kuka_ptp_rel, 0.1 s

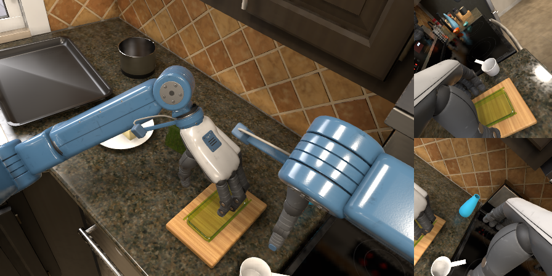R joints 100 29 -85 125 66 -97 93, 603 0 1216, 0 0 -100, 100 0 0, 136, tips 21 -15 175, 30 148 177, 6 149 178, -18 150 173, -40 147 146. L joints 32 42 -21 115 83 -93 -37, 600 217 1036, 1 0 -100, -11 99 0, 94, tips 21 -8 177, 30 -124 178, 6 -124 178, -17 -126 173, -38 -124 156. Torso joints 457. Camera 210 -64 1719, 55 43 -71, 69 -72 10

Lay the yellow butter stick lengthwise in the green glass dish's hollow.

L: PTP_REL {A1 -1.84, A2 2.12, A3 2.32, A4 0.54, A5 -0.47, A6 1.47, A7 1.66}
L: GRIP(92.5)
